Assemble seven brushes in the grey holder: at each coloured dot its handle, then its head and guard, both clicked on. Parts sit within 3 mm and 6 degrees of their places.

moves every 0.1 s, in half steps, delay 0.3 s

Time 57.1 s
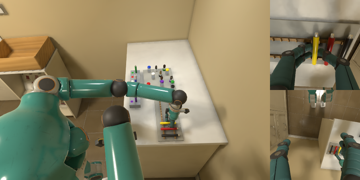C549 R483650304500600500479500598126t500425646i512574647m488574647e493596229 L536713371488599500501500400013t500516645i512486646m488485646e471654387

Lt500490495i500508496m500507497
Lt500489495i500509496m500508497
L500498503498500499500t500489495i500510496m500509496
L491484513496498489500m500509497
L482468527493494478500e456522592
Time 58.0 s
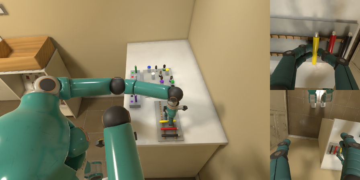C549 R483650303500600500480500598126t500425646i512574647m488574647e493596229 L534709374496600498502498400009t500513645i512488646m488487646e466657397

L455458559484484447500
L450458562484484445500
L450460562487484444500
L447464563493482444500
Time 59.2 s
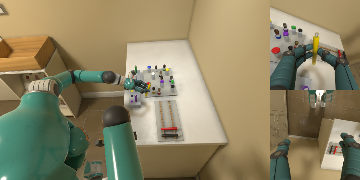C549 R483650304500600500479500598126t500425646i512574647m488574647e493596229 L506684410588547498512474404008t500513645i512488646m488487646e383675434

L452560554524496481500
L473564529515498489500
L489550509
L499526502501500498500
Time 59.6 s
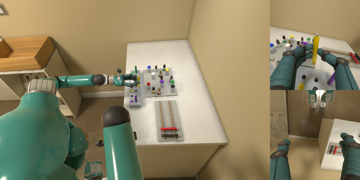C549 R483650304500600500479500598126t500425646i512574647m488574647e493596229 L491684428598520510512494401008t500513645i512488646m488487646e359678424

L501508498
hold
hold
L500514500497500500500
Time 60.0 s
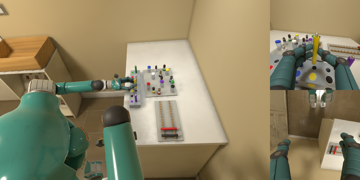C549 R483650304500600500480500598126t500425646i512574647m488574647e493596229 L487694432598513512512500401008t500513645i512488646m488487646e355683417

L499526502494500500500
L499528502
L500524497
L500528497
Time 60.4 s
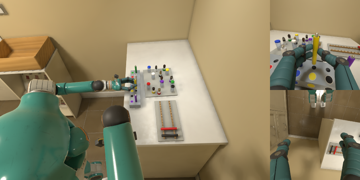C549 R483650304500600500479500598126t500425646i512574647m488574647e493596229 L487695432598513512512499401008t500513645i512488646m488487646e355684417

L500528500
L502524501
L501520498
L500512500
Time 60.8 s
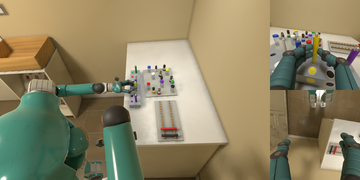C549 R483650304500600500479500598126t500425646i512574647m488574647e493596229 L486701432598514512513497401008t500513645i512488646m488487646e355686415

L500504500
hold
hold
Lt500495498i500505498m500504498
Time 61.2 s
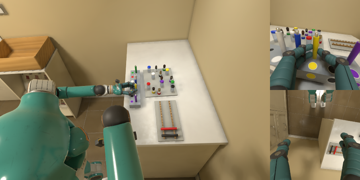C549 R483650304500600500479500598126t500425646i512574647m488574647e493596229 L487705432598514512513497401008t500513645i512488646m488487646e356688413

Lt500501500i500501500m500501500
Lt500501500i500498500m500499500
Lt500502500i500497500m500497500
Lt500503500i500496500m500496500
Lt500503500m500496500
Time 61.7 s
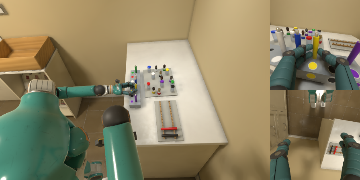C549 R483650304500600500479500598126t500425646i512574647m488574647e493596229 L487706432598514512513497401010t500514645i512488646m488487646e356688413

Li500496500
Lt500502500m500498500
hold
Lm500499500
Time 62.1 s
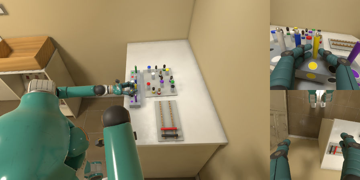C549 R483650304500600500479500598126t500425646i512574647m488574647e493596229 L487706432598514512513497401017t500518645i512484647m488483646e356688413

hold
hold
L493486499
L480462499
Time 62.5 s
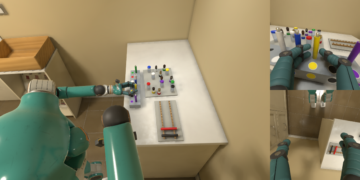C549 R483650304500600500479500598126t500425646i512574647m488574647e493596229 L487706432598514512513497401021t500519645i512481647m488482646e356688413

L469432497
L461406493
L488410474498502509500e485450537
L539444441493504520500e544472556
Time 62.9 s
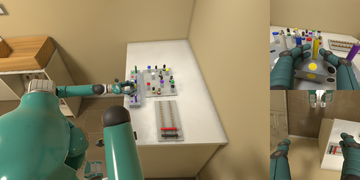C549 R483650304500600500479500598126t500425646i512574647m488574647e493596229 L485702432598514512513497401021t500519645i512481647m488481646e354686414

L577472419492506528500e597496564
L588488409494506532500e631504562
L584500411499506536500e651502554
L578502414503506537500e664508532
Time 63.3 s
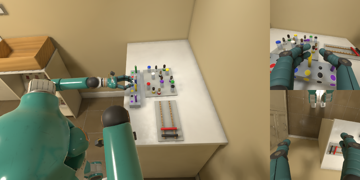C549 R483650303500600500480500598126t500425646i512574647m488574647e493596229 L484686425597522510511496401021t500519645i512481647m488481646e353677422

L577510413508506541500e675518501
L578512411512508542500e686508485
L575514412515508547500e689488472
L570520418517506551500e685474455
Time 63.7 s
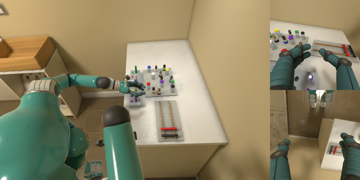C549 R483650304500600500480500598126t500425646i512574647m488574647e493596230 L502685406589545506508497400021t500519645i512481647m488481646e384679432

L567514421517506551500e674454443
L560522423512504557500e660452426
L555522429508502559500e640452412
L550526435500500558500e616448410
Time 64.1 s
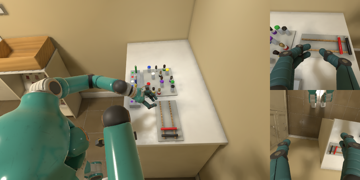C549 R483650304500600500480500598126t500425646i512574647m488574647e493596230 L515689390573568508504508400021t500519645i512481647m488481646e424678426

L544526443495498556500e597434420
L535526456491496550500e578432433
L530524465488494545500e563438432
L527524471488492539500e551450425
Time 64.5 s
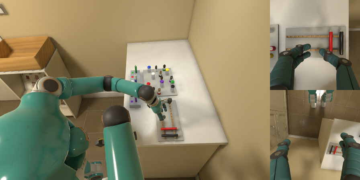C549 R483650304500600500480500598126t500425646i512574647m488574647e493596230 L528696373533594512496514401021t500519645i512481647m488481646e454667408

L524522475488494532500
L514524483492496525500
hold
L502504501499498502500
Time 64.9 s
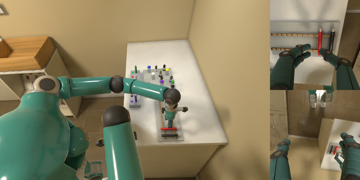C549 R483650304500600500479500598126t500425646i512574647m488574647e493596230 L535701364499600504497504400021t500519645i512481647m488481646e469653392

L500502503
hold
L500506500
L498520499500498500500
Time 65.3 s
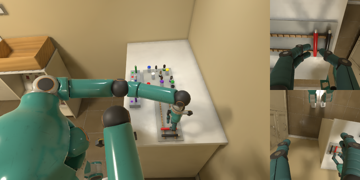C549 R483650303500600500479500598126t500425646i512574647m488574647e493596230 L536704362488599500499500400021t500519645i512481647m488481646e473650383

L498534499
L500542500502498501500
L500538500
L500522500
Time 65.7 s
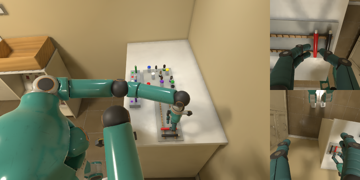C549 R483650304500600500479500598126t500425646i512574647m488574647e493596229 L536705362488599500499500400021t500519645i512481647m488481646e472651383

L500510500t500496500i500505500m500505500
hold
Li500505500
Lt500496500i500505500m500505500
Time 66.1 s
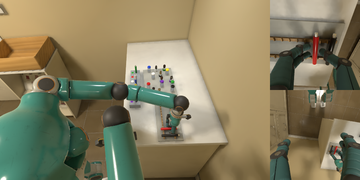C549 R483650304500600500480500598126t500425646i512574647m488574647e493596229 L536713362487599500500500400021t500519645i512481647m488481646e472654381

Lt500496500i500505500m500505500
Lt500499500i500501500m500501500
Lt500496498i500504498m500503498
Lt500491496i500507497m500506497
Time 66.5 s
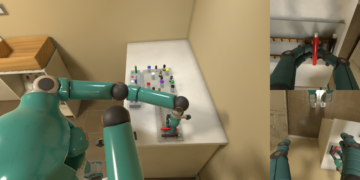C549 R483650304500600500479500598126t500425646i512574647m488574647e493596229 L536713362487599500500500400013t500516645i512486647m488486647e472654381

L499490504500500497500t500489495i500508496m500508496
L496466515501500490500
L493448530500500482500t500489496i500508497m500508497
L487446546501502472500
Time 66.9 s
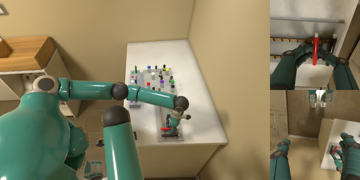C549 R483650304500600500480500598126t500425646i512574647m488574647e493596229 L536713362487599500500500400010t500515645i512488646m488487646e472654381

L481448557500502463500
L476448569499502457500e431516615
L473448582499502452500e413512618
L469452589499500449500e397514612
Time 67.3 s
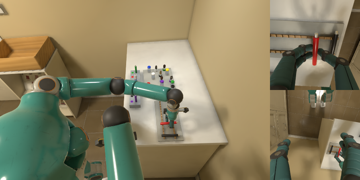C549 R483650304500600500479500598126t500425646i512574647m488574647e493596229 L535704368501600501500501400009t500514645i512488646m488488646e467656395

L467454595496498449500e384514603
L464456598495496451500e375508591
L461458601495492454500
L456462604494488458500
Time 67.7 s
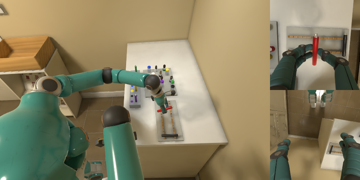C549 R483650304500600500479500598126t500425646i512574647m488574647e493596229 L530693385536593502500502400009t500514645i512488646m488488646e448660420

L453466605493486462500
L451468608494486464500
L448472608497486466500
L443476607499484467500
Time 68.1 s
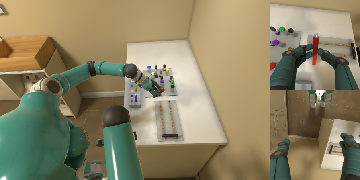C549 R483650304500600500479500598126t500425646i512574647m488574647e493596229 L522683406565576502505498400009t500514645i512488646m488488646e420661437

L439480606502484467500
L436488606506484468500
L432498605509486468500e393528472
L432512602513488466500e402536461
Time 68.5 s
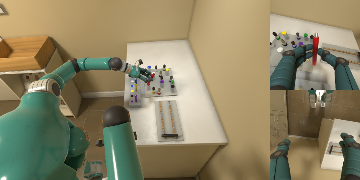C549 R483650304500600500479500598126t500425646i512574647m488574647e493596229 L512677426581559506513493401009t500514645i512488646m488488646e392659443

L433530598516490466500e417546453
L443558583516492469500e438552450
L454590563515492476500e464554453
L470590538509496484500e487548463
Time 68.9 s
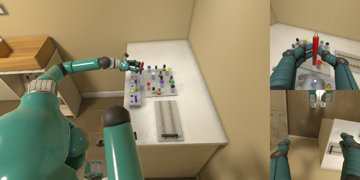C549 R483650304500600500480500598126t500425646i512574647m488574647e493596229 L497674451592534518521494402009t500514645i512488646m488488646e369664437

L487574515504498493500e501534477
L499544504e506520490
Le504510495
L500504500
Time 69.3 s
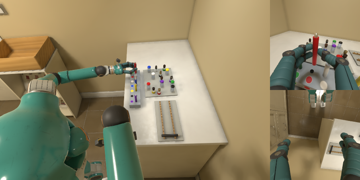C549 R483650304500600500479500598126t500425646i512574647m488574647e493596229 L487690465596515525525500403009t500514645i512488646m488487646e360674428

L500498500
hold
L503504500
L504510501500500497500
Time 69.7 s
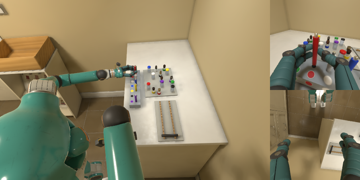C549 R483650304500600500479500598126t500425646i512574647m488574647e493596230 L487695466596514526526500403009t500514645i512488646m488487646e361677427

L503518503
L502520501
L500524500
L500528500
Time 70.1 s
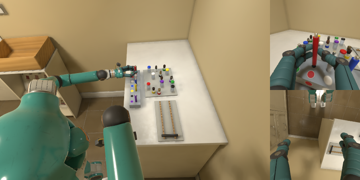C549 R483650304500600500479500598126t500425646i512574647m488574647e493596230 L487696466596513526526500403009t500514645i512488646m488487646e362677427

L500528500
L501522498
L501516498
hold
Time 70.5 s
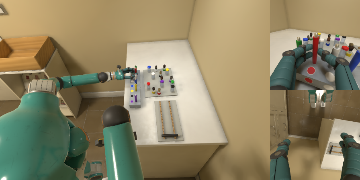C549 R483650304500600500479500598126t500425646i512574647m488574647e493596230 L487701467596513526526500403009t500514645i512488646m488487646e363680425

hold
L500500500t500490496
Lt500495498i500504499m500504499
Lt500501500i500499500m500499500
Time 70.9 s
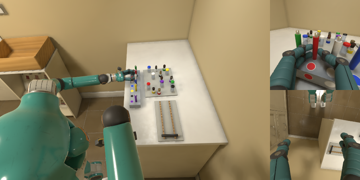C549 R483650304500600500479500598126t500425646i512574647m488574647e493596230 L487705467596513526526500403009t500513645i512488646m488487646e364681425

Lt500502500i500498500m500498500
Lt500503500i500497500m500497500
Lt500504500i500496500m500496500
Lt500503500
Lt500502500i500497500
